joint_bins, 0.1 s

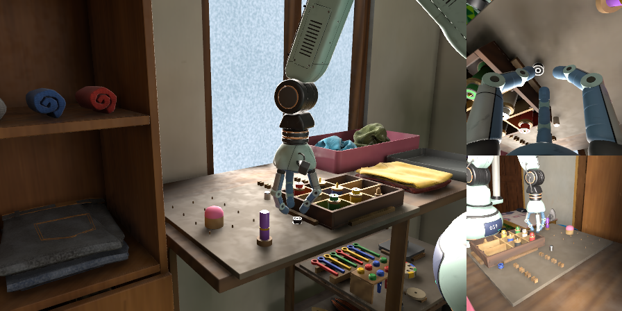R joints 1 25 126 0 20 -11, 373 -9 55, 1 0 -100, 99 16 1, 31, tips 0 -24 147, 20 11 147, -21 12 146. Torso joints 278. Base. Camera 1 731 366, 57 -79 -23, -81 -59 -2

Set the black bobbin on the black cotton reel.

129 128 130 128 126 126 56 128 128 128 128 128 128 128 128 128 128 128 128 128
